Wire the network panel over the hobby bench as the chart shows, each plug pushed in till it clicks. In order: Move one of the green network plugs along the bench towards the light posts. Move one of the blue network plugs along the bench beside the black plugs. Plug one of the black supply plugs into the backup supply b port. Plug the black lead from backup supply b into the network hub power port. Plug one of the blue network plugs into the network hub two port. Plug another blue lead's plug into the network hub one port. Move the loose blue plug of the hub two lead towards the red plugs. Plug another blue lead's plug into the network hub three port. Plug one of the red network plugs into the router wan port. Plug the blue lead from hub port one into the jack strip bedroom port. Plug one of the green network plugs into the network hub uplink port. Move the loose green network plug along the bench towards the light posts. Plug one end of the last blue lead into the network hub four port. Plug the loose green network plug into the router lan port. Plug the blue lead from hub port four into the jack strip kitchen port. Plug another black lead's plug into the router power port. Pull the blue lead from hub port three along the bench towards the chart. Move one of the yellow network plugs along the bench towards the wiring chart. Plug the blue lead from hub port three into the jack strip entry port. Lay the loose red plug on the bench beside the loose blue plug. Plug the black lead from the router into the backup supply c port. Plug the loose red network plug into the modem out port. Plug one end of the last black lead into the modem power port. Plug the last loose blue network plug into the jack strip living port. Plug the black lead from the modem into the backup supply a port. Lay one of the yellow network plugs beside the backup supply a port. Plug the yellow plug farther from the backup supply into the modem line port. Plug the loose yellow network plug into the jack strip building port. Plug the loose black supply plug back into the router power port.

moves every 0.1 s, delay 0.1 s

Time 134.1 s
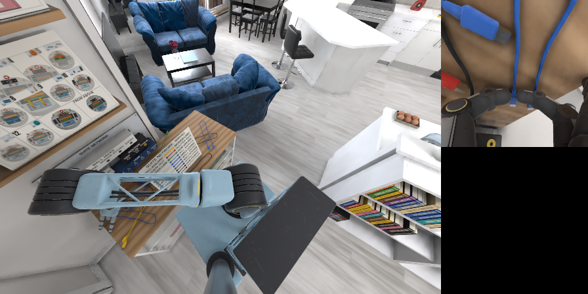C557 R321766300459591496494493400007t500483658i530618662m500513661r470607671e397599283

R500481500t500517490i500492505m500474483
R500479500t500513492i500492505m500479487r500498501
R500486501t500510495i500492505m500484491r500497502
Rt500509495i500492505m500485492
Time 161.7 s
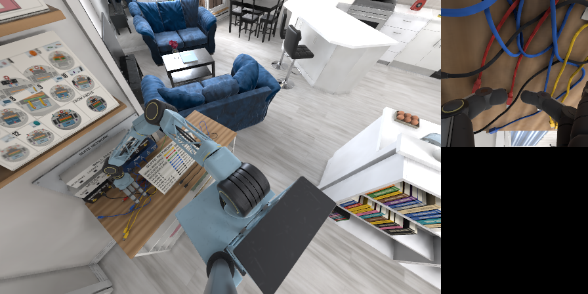C557 R341760331497597475588491454020t500477658i530624658m500520660r470625657e430625380

R501516501501499500500t500500499i500501499m500499500r500500501
R500515500501500500500t500501499m500498499
R496510495499502501500m500502501
R494505490498504502500t500501501
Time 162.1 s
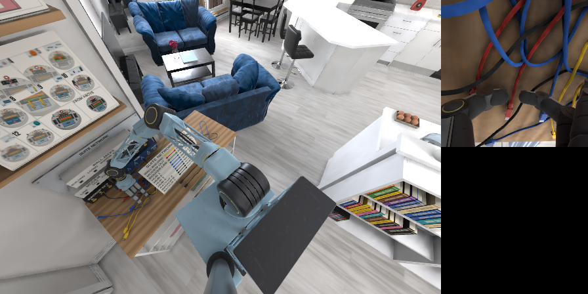C557 R340766330497597475588491454016t500478657i530622659m500517659r470624658e429629379

R493502488498506503500i500503497r500501499
R492500487498506503500
R492500488497505503500
R493500490497504503500i500503497r500502498
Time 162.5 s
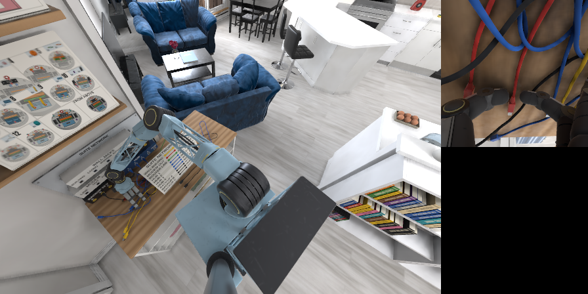C557 R337767325491596472584493447017t500479658i530623659m500519660r470623658e428630378

R495500493498503502500
R497500495499502501500i500504496
Ri500505495
R500500500500501501500i500505494m500501501
